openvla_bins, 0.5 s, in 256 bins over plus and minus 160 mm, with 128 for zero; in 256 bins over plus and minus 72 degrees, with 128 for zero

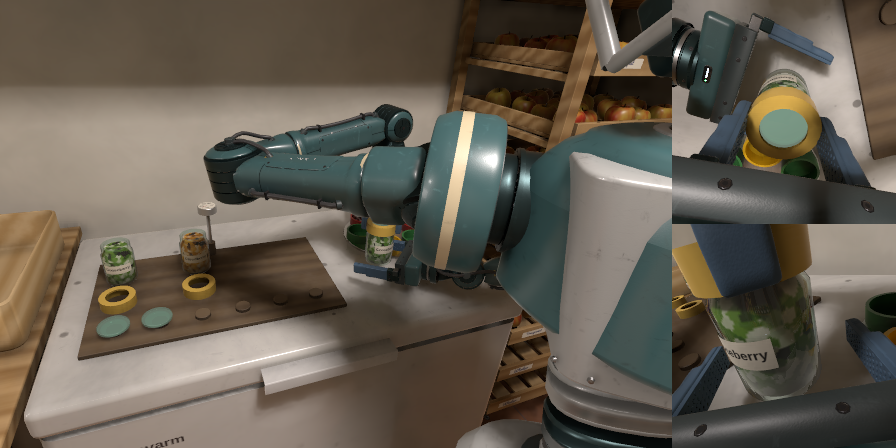R 73 67 888, -91 -13 39, 41 -40 82, 108. L 94 1 842, -4 89 46, -97 -14 19, 59. Base. Camera 506, 5 -89 -45

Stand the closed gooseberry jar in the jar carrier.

128 128 128 128 128 128 251 162 74 146 129 104 116 115 128 128 128
